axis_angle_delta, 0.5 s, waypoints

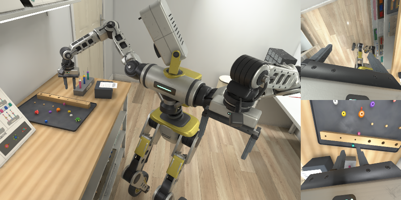R 205 -584 116, -1 0 -100, 70 -71 0, 34. L 384 348 374, 0 0 -100, 0 -100 0, 110. Base. Camera 859 404 742, -72 -46 -52, -58 81 10

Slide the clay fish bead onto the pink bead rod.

right position: 11.0 2.2 -6.0; rotation: 0.11 -0.14 0.98 1.4
left position: 0.0 0.0 0.0
base: 0.0 0.0 0.0
